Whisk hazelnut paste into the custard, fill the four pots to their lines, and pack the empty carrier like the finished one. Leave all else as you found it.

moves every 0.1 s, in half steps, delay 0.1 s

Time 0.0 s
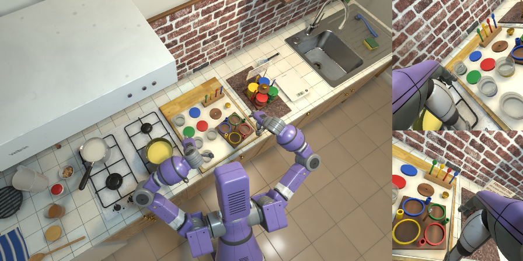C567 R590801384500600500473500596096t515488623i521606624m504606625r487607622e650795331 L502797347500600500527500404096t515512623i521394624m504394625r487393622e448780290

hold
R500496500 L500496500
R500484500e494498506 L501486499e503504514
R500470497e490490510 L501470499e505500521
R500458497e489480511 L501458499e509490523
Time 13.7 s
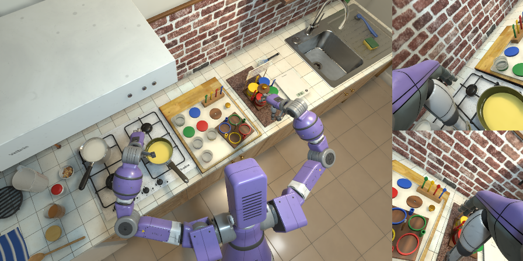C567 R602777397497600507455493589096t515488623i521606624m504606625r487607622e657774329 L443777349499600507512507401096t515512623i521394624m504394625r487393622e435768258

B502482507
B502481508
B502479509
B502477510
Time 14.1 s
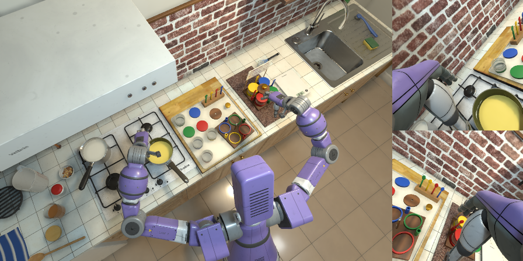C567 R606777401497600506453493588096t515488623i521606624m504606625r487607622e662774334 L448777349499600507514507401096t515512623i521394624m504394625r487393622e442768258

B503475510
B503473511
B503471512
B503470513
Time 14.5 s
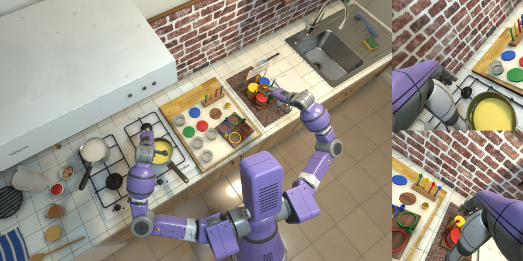C567 R611777406497600506451493587096t515488623i521606624m504606625r487607622e669774340 L455777350499600507517507402096t515512623i521394624m504394625r487393622e451768258

B503469513
B503468513
B504466514
B504465515
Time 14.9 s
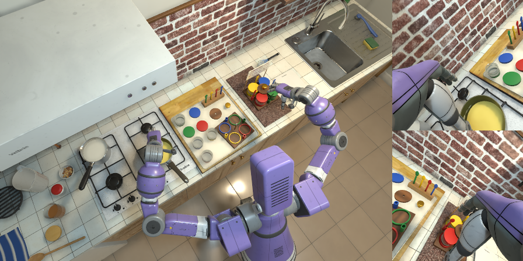C567 R617777413496600506447493585096t515488623i521606624m504606625r487607622e677774349 L463777350498600507521507402096t515512623i521394624m504394625r487393622e462768259

B504463515
B504463515
B504462516
B504461516
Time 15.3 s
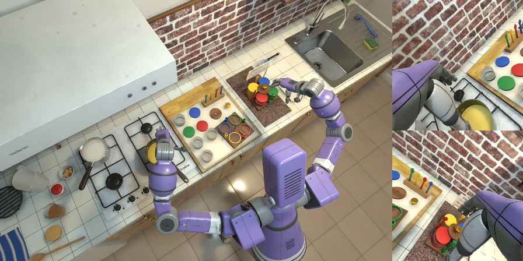C567 R623777421496600506444493582096t515488623i521606624m504606625r487607622e687774360 L473777352498600507525507403096t515512623i521394624m504394625r487393622e476768260

B504460516
B504459517
B504459518
B504458518
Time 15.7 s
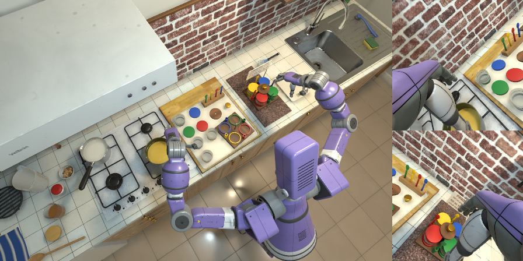C567 R630777430496600506440493579096t515488623i521606624m504606625r487607622e696774373 L483777354498600506530507405096t515512623i521394624m504394625r487393622e491768263

B505458517
B505458517
B505458517
B504457518
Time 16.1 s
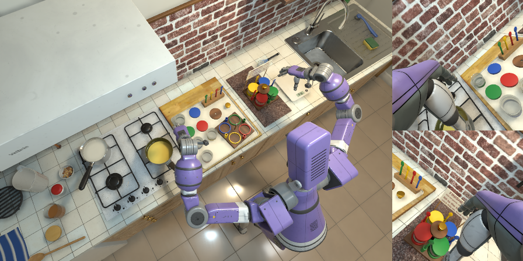C567 R637777441495600506436493576096t515488623i521606624m504606625r487607622e706774386 L494777357497600506535507406096t515512623i521394624m504394625r487393622e506768266

B504457518
B504459517
B505459517
B505458518
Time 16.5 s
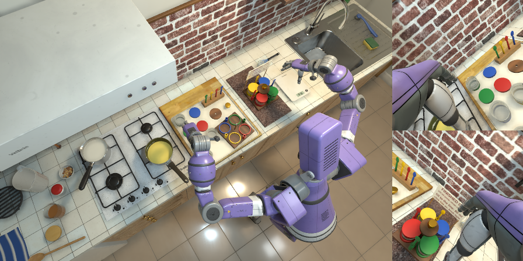C567 R643777451495600505432493573096t515488623i521606624m504606625r487607622e715774400 L505777360497600506539507408096t515512623i521394624m504394625r487393622e521768270

B504459517
B504459517
B504460516
B504461516
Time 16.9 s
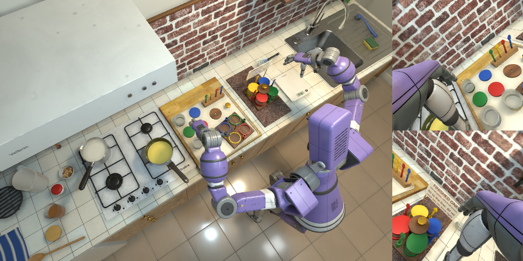C567 R649777462495600505428493569096t515488623i521606624m504606625r487607622e723774415 L515777364497600506544507410096t515512623i521394624m504394625r487393622e536768275

B504462516
B504462516
B504463516
B504464515
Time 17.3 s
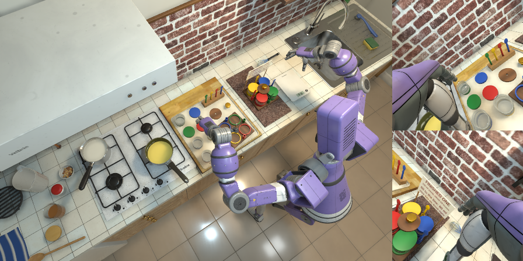C567 R653777472495600505425493566096t515488623i521606624m504606625r487607622e729774428 L524777368497600506548507413096t515512623i521394624m504394625r487393622e550768280

B504466514
B503467513
B503469513
B503470513
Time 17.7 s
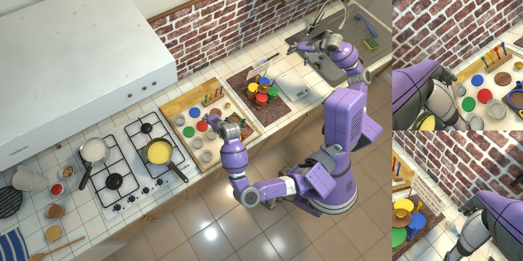C567 R657777481495600505423493563096t515488623i521606624m504606625r487607622e735774441 L532777372496600506552507415096t515512623i521394624m504394625r487393622e562768285

B503472512
B503472511
B503474510
B502476510
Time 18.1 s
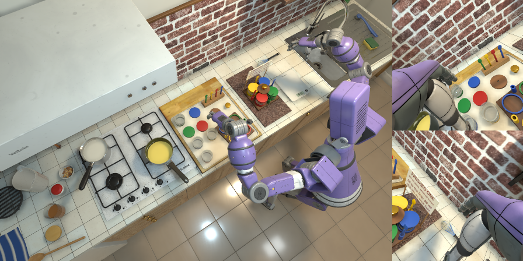C567 R660777489494600504420493560096t515488623i521606624m504606625r487607622e739774452 L539777375496600506554507416096t515512623i521394624m504394625r487393622e571768289

B502478510
B502480509
B502482507
B501484506
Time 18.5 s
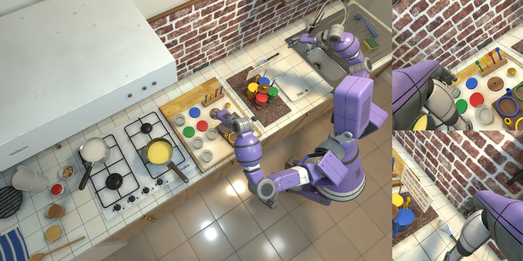C567 R662777494494600504419493558096t515488623i521606624m504606625r487607622e742774460 L544777378496600505557507418096t515512623i521394624m504394625r487393622e579768293

B501486506
B501487506
B501489505
B501491503
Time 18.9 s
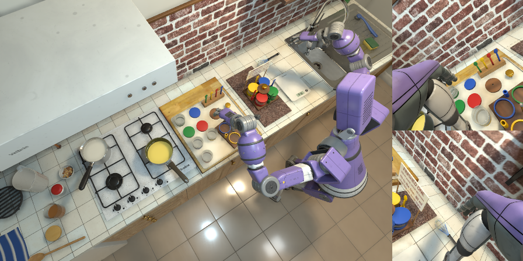C567 R663777498494600504418493557096t515488623i521606624m504606625r487607622e744774466 L547777379496600505558507419096t515512623i521394624m504394625r487393622e584768296

B501494502
B501496502
B500498501
hold
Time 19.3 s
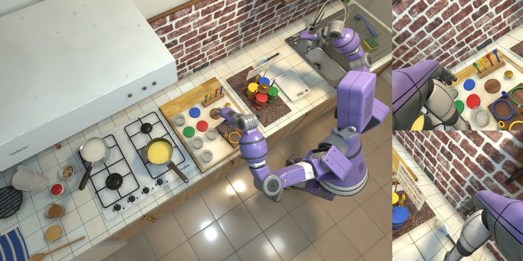C567 R663777500494600504417493556096t515488623i521606624m504606625r487607622e745774468 L548777380496600505559507419096t515512623i521394624m504394625r487393622e586768297

hold
hold
R500500500
hold
hold
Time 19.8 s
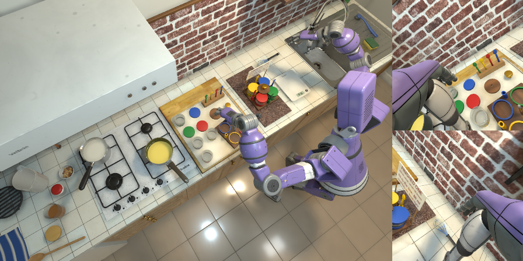C567 R663777500494600504417493556096t515488623i521606624m504606625r487607622e745774468 L548777381496600505559507419096t515512623i521394624m504394625r487393622e586768297

hold
Rr500499500
Ri501500500m501500500r500480501
Ri502500500r501448487
Rm502500500r502436457
Ri502500500r502456447
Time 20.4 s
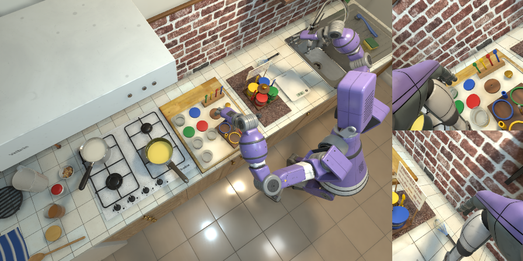C567 R664777500494600504417493556096t515488623i522605624m505606625r488570618e745774468 L548777381496600505559507419096t515512623i521394624m504394625r487393622e586768297

Rr502484459
Rr501498485
Rr500500494
R500502503t500502501i500494501m500497500r500500497
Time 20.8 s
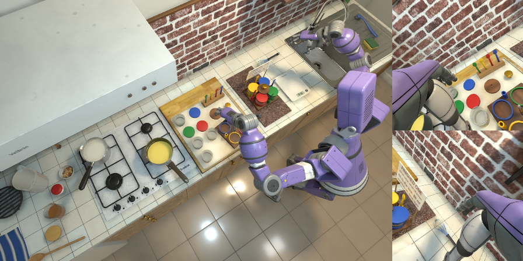C567 R664777500494600504417493556096t515488623i524605624m506606625r490540569e745774468 L548777381496600505559507419096t515512623i521394624m504394625r487393622e586768297

R496518516500504500500t500508501i500489501m500492500
R493536530499508499500t500511501i500486501m500488500
R489554548499510499500t500512501i500488500m500488500
R488566561499512499500t500512500i500489500m500488500
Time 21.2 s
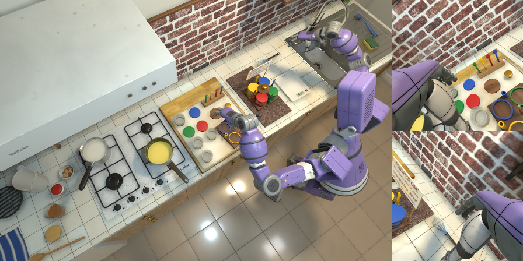C567 R663782504495600504420494559083t515497624i524593626m506597625r490540566e745776468 L548777380496600505559507419096t515512623i521394624m504394625r487393622e586768297

R487572565499514499500t500512500i500489500m500488500
R485576567499516499500t500512500i500489500m500488500
R485574567499516499500t500512500i500489500m500488500
R485574567499514499500t500511500i500495500m500488500
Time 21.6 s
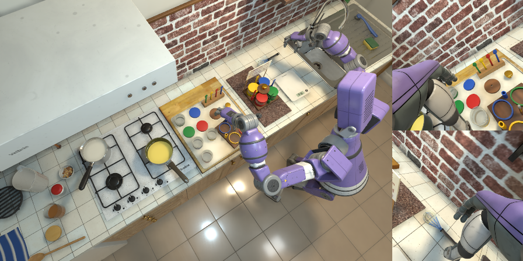C567 R660798518496600502426496567055t515511624i524579626m506582625r490540566e741780469 L548777381496600505559507419096t515512623i521394624m504394625r487393622e586768297

R485574567500514497500t500509500i500495500m500495500
R485578567500516497500t500503500m500496500
R484576568499516499500t500503500e451514502
R485576570499516499500t500504499i500497499m500496499r500500499e443512501
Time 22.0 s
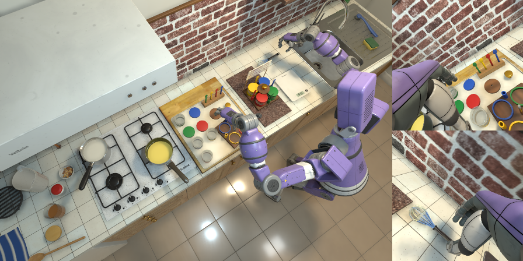C567 R657813532498600501433498575039t515520625i524573626m506574625r490540566e733785470 L548777381496600505559507419096t515512623i521394624m504394625r487393622e586768297

R487574565500514497500t500501500i500499500m500499500
R488574555500512497500
R491562538501510499500
R495550520r500500501
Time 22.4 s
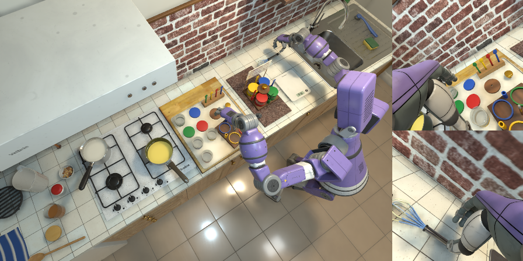C567 R655829544500600499441501581036t515521624i524572625m506572625r490540566e720788470 L548777381496600505559507419096t515512623i521394624m504394625r487393622e586768297

R497526509
R500510503
hold
hold
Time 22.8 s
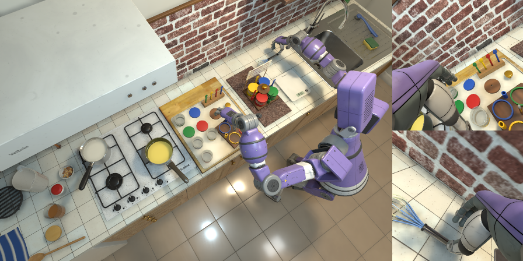C567 R654834546500600500442500581036t515521625i524572626m506572625r490540566e716790469 L548777381496600505559507419096t515512623i521394624m504394625r487393622e586768297

R499518501
R500540503499502501500
R500548503
R500540503
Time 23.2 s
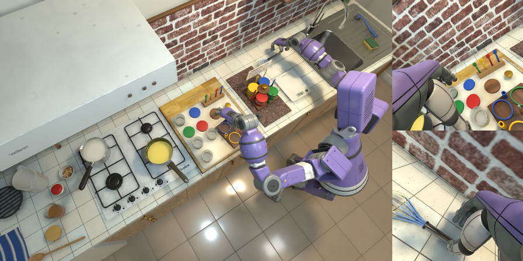C567 R654839546500600500443500582036t515521625i524572626m506572625r490540566e715792469 L548777381496600505559507419096t515512623i521394624m504394625r487393622e586768297

R499536501
R500534500
R500532500
R500530500
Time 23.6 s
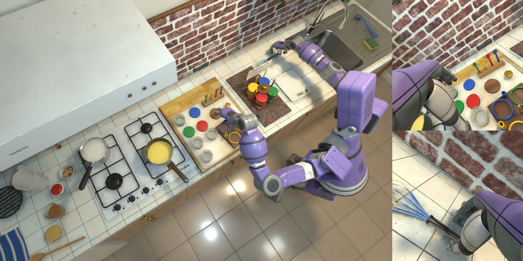C567 R654847547500600500443500582036t515521625i524572626m506572625r490540566e713795468 L548777380496600505559507419096t515512623i521394624m504394625r487393622e586768297

R500520500
hold
hold
Rt500503500i500497500m500497500
Rt500505500i500494500m500495500
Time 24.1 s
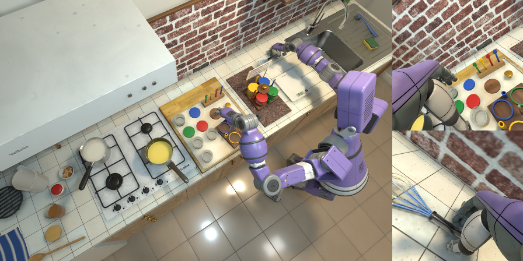C567 R654850546500600500443500582036t515521625i524572626m506572625r490540566e712797467 L548777381496600505559507419096t515512623i521394624m504394625r487393622e586768297

Rt500505500
Rt500505500i500494500m500495500
Rt500505500i500494500m500495500
Rt500505500i500494500m500495500
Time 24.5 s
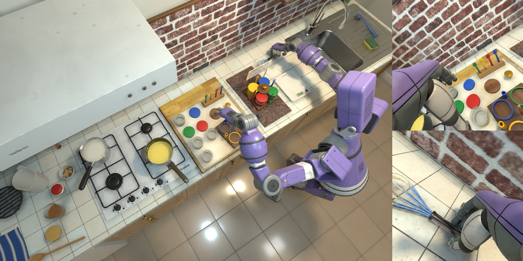C567 R654850547500600500443500582024t515527625i524565626m506566625r490540566e712797467 L548777381496600505559507419096t515512623i521394624m504394625r487393622e586768297

Rt500505500i500494500m500495500
Rt500504500i500494500m500495500
Rt500505500i500494500m500495500
Rt499500500i500499500m500495500
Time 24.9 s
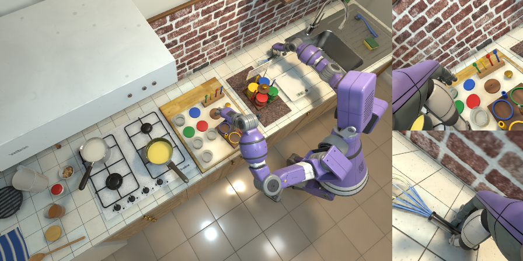C567 R654850547500600500443500582014t515531625i524559626m506560626r490540566e712797467 L548777381496600505559507419096t515512623i521394624m504394625r487393622e586768297

Rt500505498i499496498m500498499
Rt501514495i498492497m500495497r500500498
Rt502523492i498488496m500492496r500500497
Rt502525491i498487495m500490495
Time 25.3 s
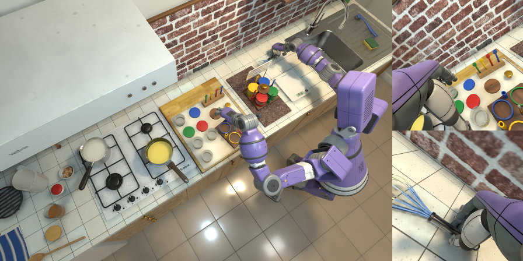C567 R654850547500600500443500582012t515532624i524558626m506559625r490540566e712797467 L548777381496600505559507419096t515512623i521394624m504394625r487393622e586768297

Rr500500497
Rt503523492r500500497
hold
Rr500500497
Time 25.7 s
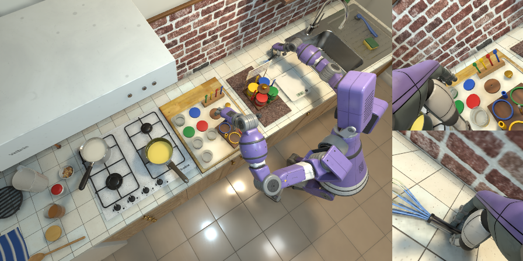C567 R654850547500600500443500582010t515532624i525556625m507559625r490540562e712797467 L548777381496600505559507419096t515512623i521394624m504394625r487393622e586768297

hold
R500496500t504524491r500501497
R500474500
R500446500
R500418500r500501498
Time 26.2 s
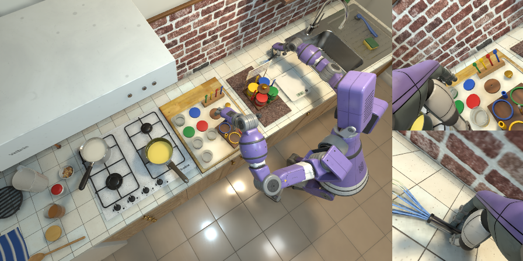C567 R654848547500600500443500582010t515532624i525557626m507559625r490541558e713796468 L548777381496600505559507419096t515512623i521394624m504394625r487393622e586768297

R500400500
R500392500e504446507
R499388499t505523491r500501499
R500390500
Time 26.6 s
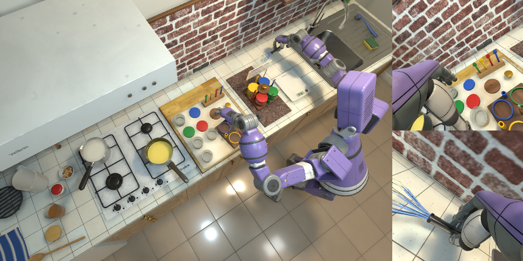C567 R654829547500600500443500582010t515532624i525557626m507559625r490542556e715788469 L548777381496600505559507419096t515512623i521394624m504394625r487393622e586768297

R499392499
R500392494
R504392487500496500500
R508402466501492501500
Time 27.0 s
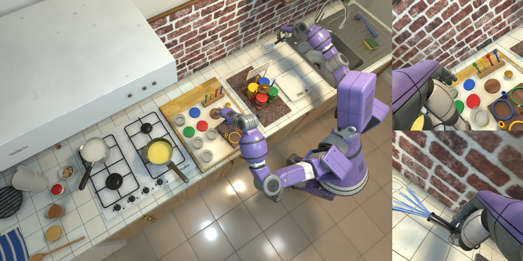C567 R654806546500600500443500582010t516533624i525557626m507559625r490543556e712776469 L548777381496600505559507419096t515512623i521394624m504394625r487393622e586768297

R513412443503486503500e562484508
R523438422501482501500e584502509
R526454405501480501500e595510503
R525468396503478503500
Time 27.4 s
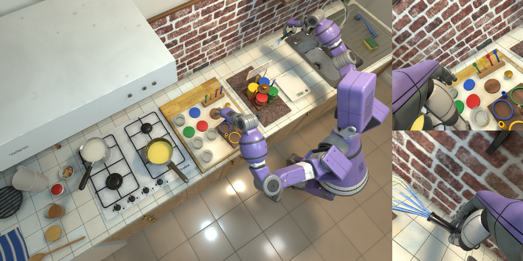C567 R657787536498600502436498576010t516533624i525557626m507559625r490543556e722771470 L548777381496600505559507419096t515512623i521394624m504394625r487393622e586768297

R527474395501476504500
R527474395500474503500
R527474401500476503500
R520480416500482503500
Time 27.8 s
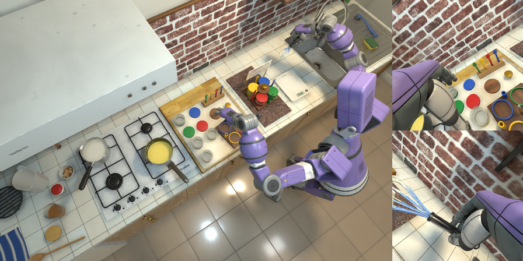C567 R662781514496600504424494565010t516533624i525557626m507559625r490543556e739774469 L548777381496600505559507419096t515512623i521394624m504394625r487393622e586768297

R516486438499486501500
R508494466
hold
R499502499500498500500
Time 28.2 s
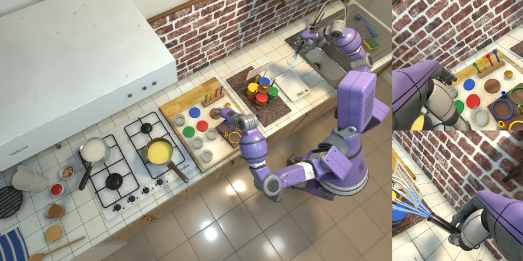C567 R666777501494600505418493557010t516533624i525557626m507559625r490543556e747774468 L548777380496600505559507419096t515512623i521394624m504394625r487393622e586768297

R499500501500498500500
R500500500
hold
B500501500
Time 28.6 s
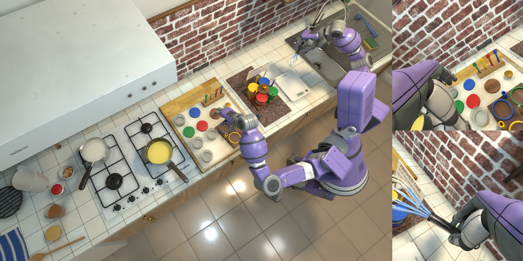C567 R666777501494600504417493556010t516533624i525557626m507559625r490543556e747775468 L548777381496600505559507419096t515512623i521394624m504394625r487393622e586768297

B500502500
B500504499
B500505499
B500506499
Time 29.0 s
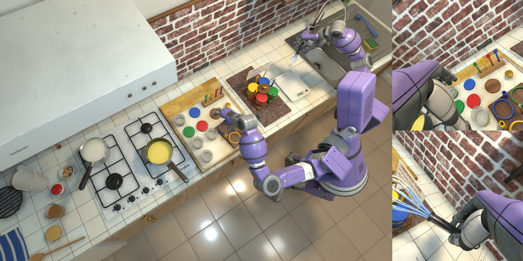C567 R665778500494600504418493556010t516533624i525557626m507559625r490543556e746775467 L548777380496600505559507419096t515512623i521394624m504394625r487393622e586768297

B499508499
B499510499
B500511499
B500512499
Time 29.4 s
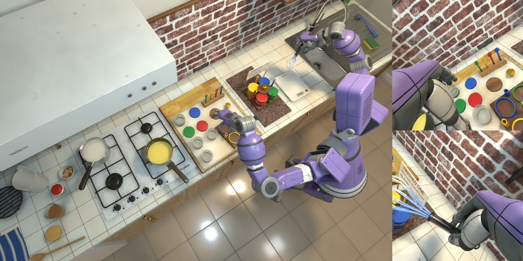C567 R663778497494600504418493556010t516533624i525557626m507559625r490543556e744775465 L545777378496600505558507419096t515512623i521394624m504394625r487393622e583768295

B499513498
B499515498
B499517497
B500518497
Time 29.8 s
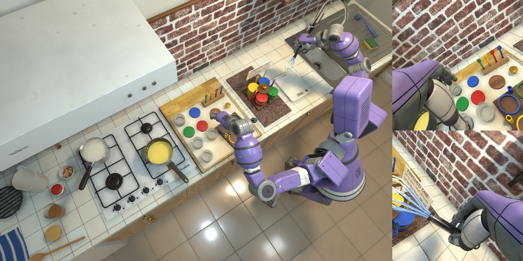C567 R660778493494600504418493557010t516533624i525557626m507559625r490543556e741775460 L542777374496600505558507419096t515512623i521394624m504394625r487393622e580768291

B500519497
B499520498
B499522498
B499523497
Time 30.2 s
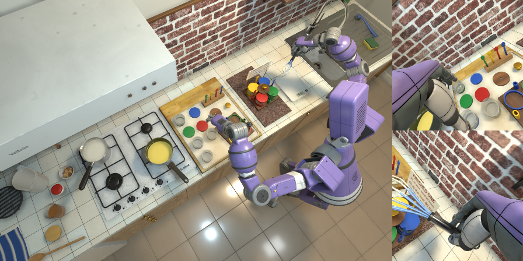C567 R656778488494600504418493557010t516533624i525557626m507559625r490543556e737775454 L536777370496600505557507418096t515512623i521394624m504394625r487393622e574768286

B499524496
B499525496
B499527497
B499528497
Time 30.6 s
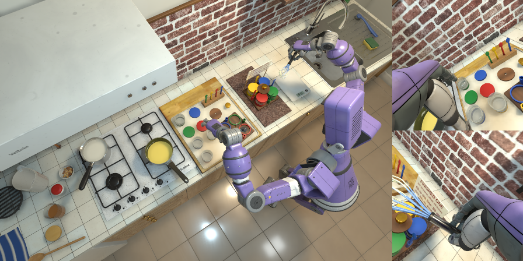C567 R650778481494600504419493558010t516533624i525557626m507559625r490543556e731775446 L530777364496600505556507418096t515512623i521394624m504394625r487393622e566768280

B499530496
B499530496
B498531496
Rt505523492i496487495 B498532496
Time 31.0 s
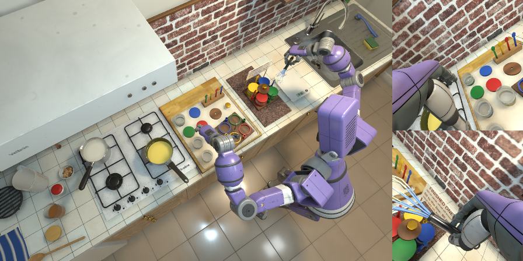C567 R643778472494600504420493559010t516533624i525557626m507559625r490543556e724775437 L521777356496600505556507417096t515512623i521394624m504394625r487393622e557768273

B499533495
B499534495
B499535495
B499536495
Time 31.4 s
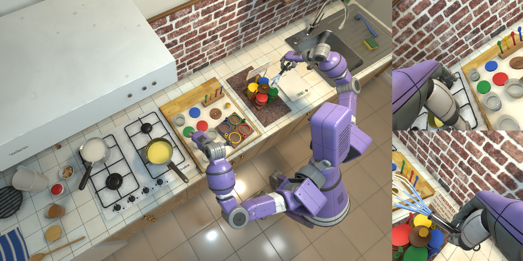C567 R636778462494600504420493560010t517532624i524558626m507558625r490543556e716775427 L512777348496600505554507416096t515512623i521394624m504394625r487393622e547768264

B499537495
B498537495
B498537495
B498539495
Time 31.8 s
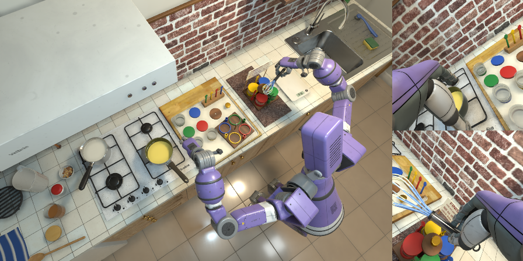C567 R627778452495600505421493561010t517532624i524558626m507558625r490543556e707775415 L502777340496600506553507416096t515512623i521394624m504394625r487393622e536768255

B499540495
Rt502523492 B499540495
B499541494
B498540494
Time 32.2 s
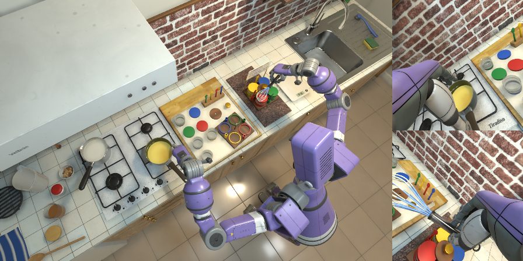C567 R617778441495600505422493563010t517532624i524558626m507558625r490543556e697775403 L490777330496600506552507415096t515512623i521394624m504394625r487393622e523768246

B498541495
B498542495
B498542494
B499543494
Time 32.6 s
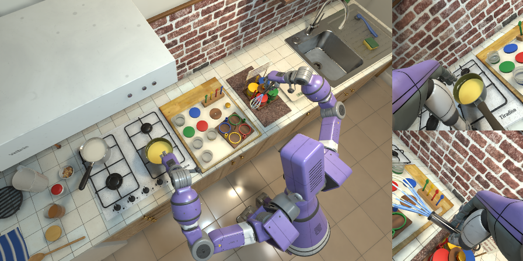C567 R607778429495600505423493564010t517532625i524558626m507558625r490543556e686775390 L479777321496600506551507414096t515512623i521394624m504394625r487393622e510768236

B499543494
B498543494
B498543494
B498543495
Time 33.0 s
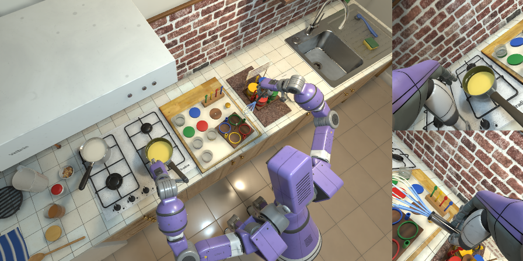C567 R597778418495600505424493565010t517532625i524558626m507558625r490543556e675775377 L466777312496600506549507413096t515512623i521394624m504394625r487393622e496768226

B499543495
B499543494
B498544494
B498543494
